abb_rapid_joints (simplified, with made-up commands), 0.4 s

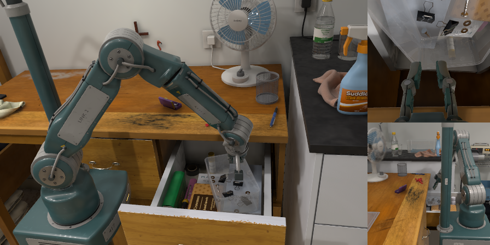R joints -16 35 106 43 45 -117, 482 232 859, -8 47 -88, -98 -18 -1, 20. Camera 559 -594 1514, -23 82 -51, 97 21 -11
MoveAbsJ [-16.0,34.5,105.7,42.7,44.6,-116.9], v10, fine, tool0;
g_MoveTo 20.0;

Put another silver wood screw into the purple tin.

MoveAbsJ [-17.0,36.1,105.8,44.3,42.7,-117.5], v30, fine, tool0;
